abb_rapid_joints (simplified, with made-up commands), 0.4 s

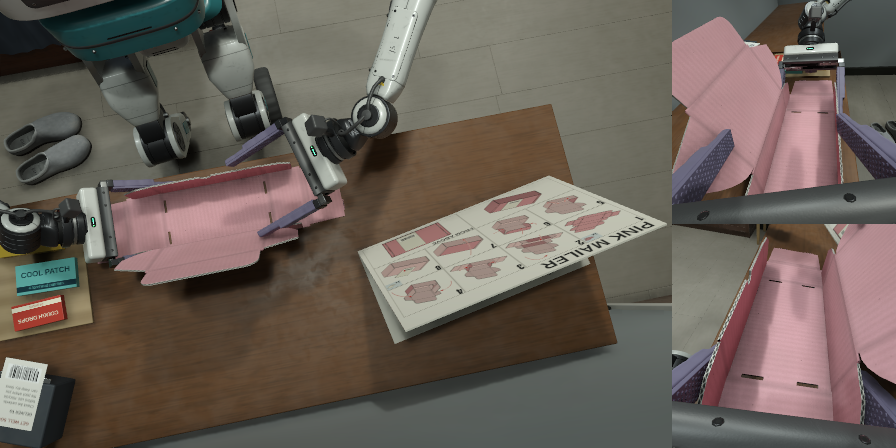R joints 63 51 -85 100 -61 38 -63, 456 -42 21, 7 82 -56, 100 -9 0, 125. L joints 101 61 -120 100 -14 42 -93, 485 124 137, 13 -89 -43, -99 -15 1, 127. Torso joints 289. Camera 705 211 997, -15 5 -99, 29 96 0
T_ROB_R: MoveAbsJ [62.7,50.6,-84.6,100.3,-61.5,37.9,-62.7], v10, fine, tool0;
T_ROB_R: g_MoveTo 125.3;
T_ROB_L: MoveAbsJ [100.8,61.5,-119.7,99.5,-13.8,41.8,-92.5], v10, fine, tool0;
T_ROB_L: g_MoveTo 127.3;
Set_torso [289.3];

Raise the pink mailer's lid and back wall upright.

T_ROB_R: MoveAbsJ [62.6,50.5,-84.7,99.9,-61.6,38.8,-63.2], v20, fine, tool0;
T_ROB_R: g_MoveTo 118.9;
T_ROB_L: MoveAbsJ [99.5,71.8,-122.1,96.7,-18.4,50.9,-97.7], v300, fine, tool0;
T_ROB_L: g_MoveTo 127.9;
